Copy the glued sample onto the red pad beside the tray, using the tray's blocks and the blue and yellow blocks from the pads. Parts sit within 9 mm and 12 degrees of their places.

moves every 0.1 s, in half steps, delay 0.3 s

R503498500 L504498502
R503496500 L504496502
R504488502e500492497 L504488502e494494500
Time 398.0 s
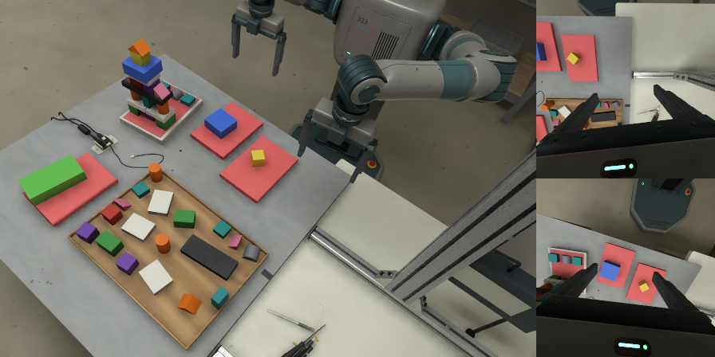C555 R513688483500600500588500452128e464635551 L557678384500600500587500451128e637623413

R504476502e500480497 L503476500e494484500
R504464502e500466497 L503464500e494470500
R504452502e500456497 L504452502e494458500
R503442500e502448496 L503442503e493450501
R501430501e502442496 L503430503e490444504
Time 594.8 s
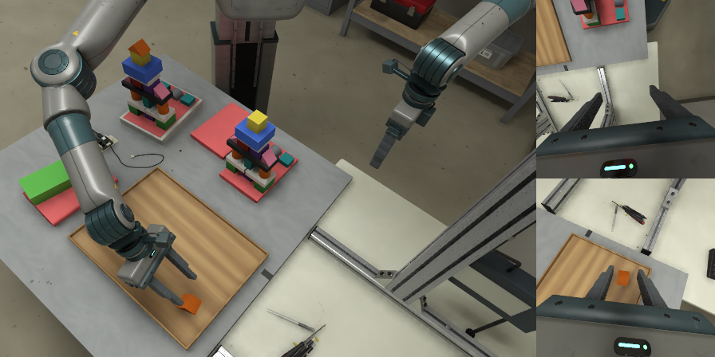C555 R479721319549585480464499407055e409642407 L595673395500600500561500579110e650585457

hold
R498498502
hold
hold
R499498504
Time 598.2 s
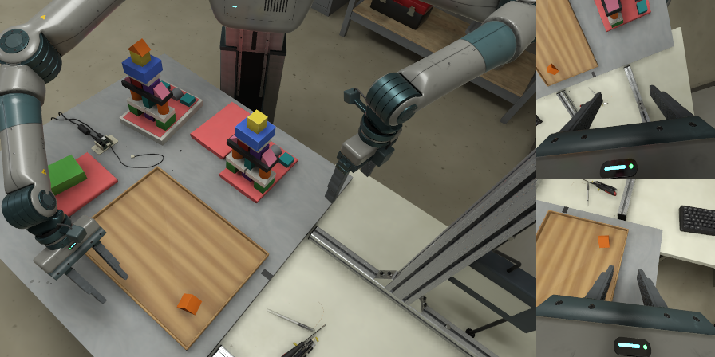C555 R438721318544585471445500416055e389641419 L567673368500600500577500564110e635585417

Re496524495 Le497524503
R501496502e494526496 Le495528504
Re496526495 Le495528504
Re497526497 L501498502e495528504
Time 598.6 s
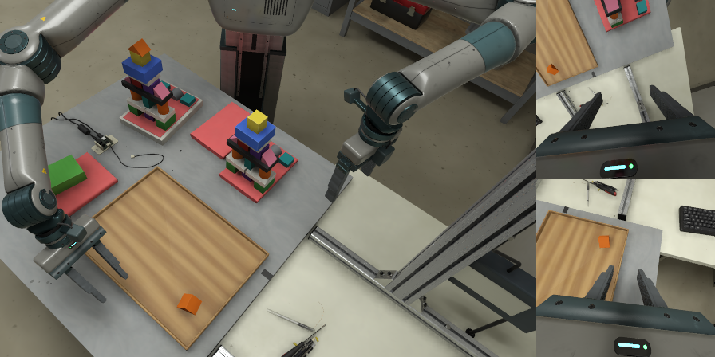C555 R438720318544585471445500416055e388643419 L567673368500600500577500564110e635587417

Re499522496 Le496524501
R501498502e502518495 Le496520499
hold
hold
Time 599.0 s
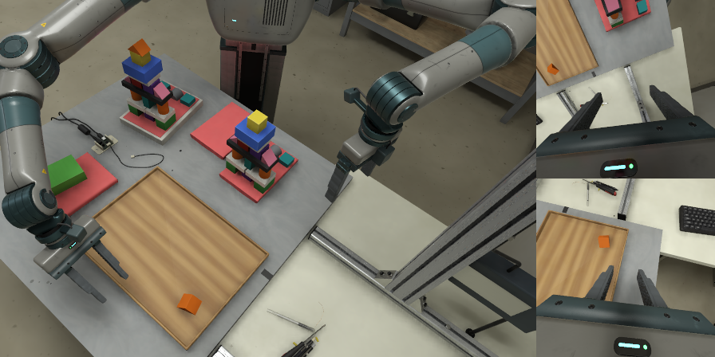C555 R438720318544585471445500416055e385646419 L567673368500600500577500564110e635591418

hold
R503500503 L501500504
R518504502
R535510502501498502500
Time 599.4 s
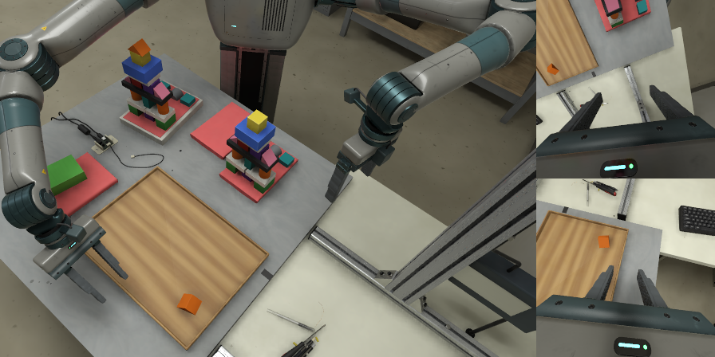C555 R438720318544585471445500416055e385648419 L567673368500600500577500564110e635593419

R559516504504494505500
R579524506507490512500
R600532506511486517500
R615538507513480523500
R624542506513478525500
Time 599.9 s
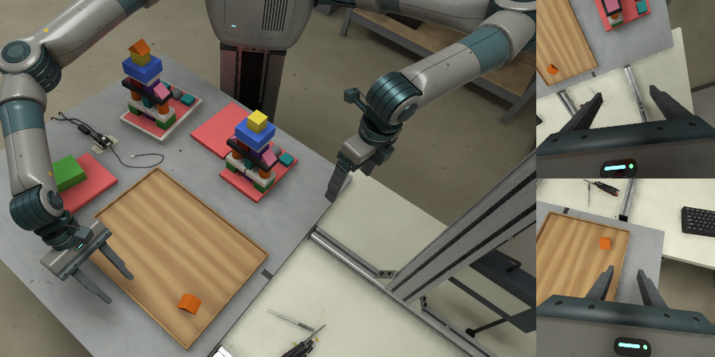C555 R442722318544585472446500416055e387649418 L567673368500600500577500564110e635593419

R622544507512478528500
R609542507511482524500
R594538506508486521500
R568536505505490513500
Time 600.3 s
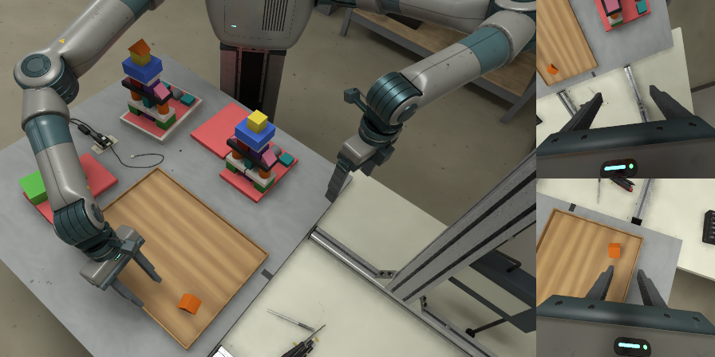C555 R457727319538590480453500412055e401649409 L567673368500600500577500564110e635593419

R548530504
R527522503
hold
hold
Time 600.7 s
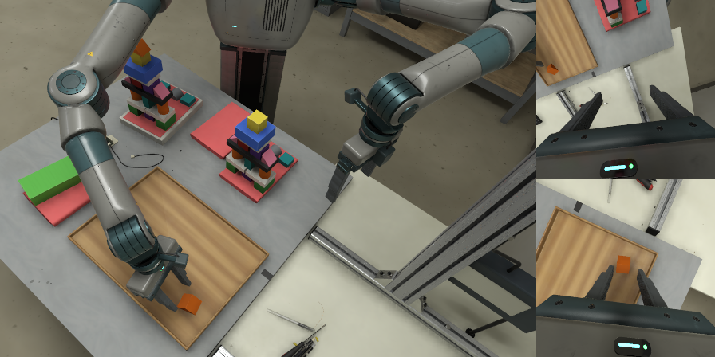C555 R475735319527596489463500407055e419650401 L568673368500600500577500564110e635593419

hold
hold
hold
hold
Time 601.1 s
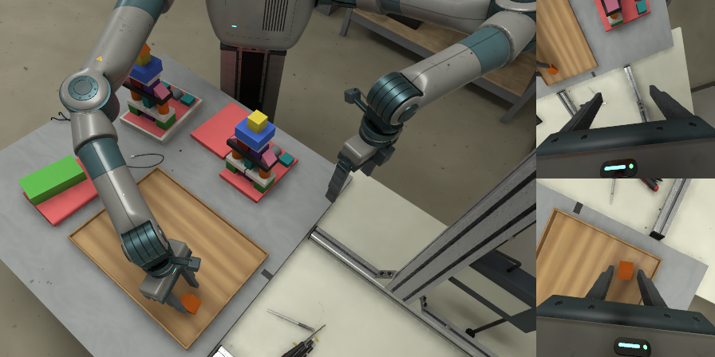C555 R479738320526596490464500407055e423652400 L567673368500600500577500564110e635593419

R497496503
hold
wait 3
R498514501
R496532501501500502500
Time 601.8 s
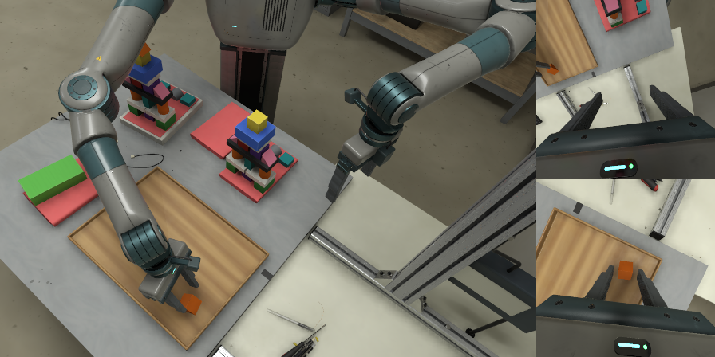C555 R479738320526596490464500407055e422652400 L568673368500600500577500564110e635593419

R497550503
R499556504
R499552504
R499538503
R499522503
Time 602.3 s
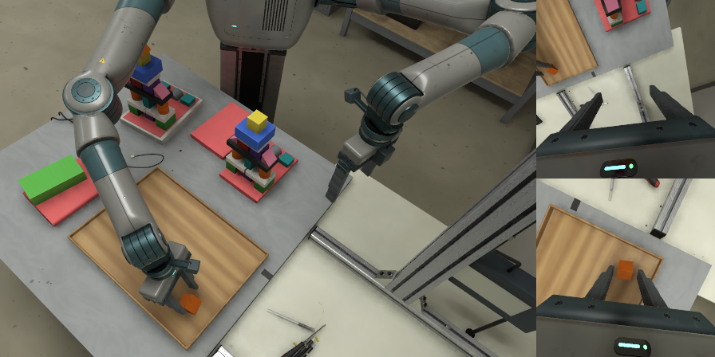C555 R478742319526596490464500407055e424654400 L567673368500600500577500564110e635593419

hold
hold
R499498503500500500460
R499498503500500500460
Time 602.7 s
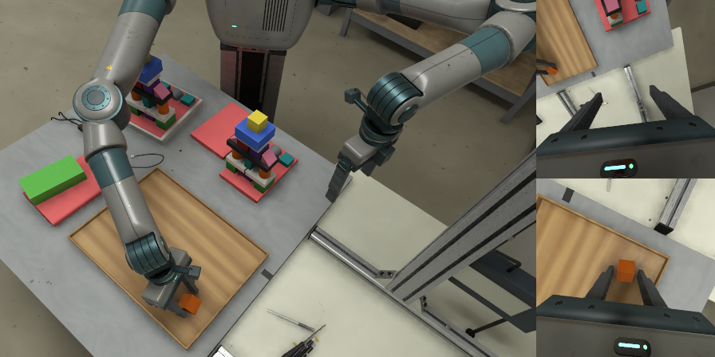C555 R478749319525596491464500407055e428658400 L568673368500600500577500564110e635593419

R499498503500500500462
hold
hold
hold
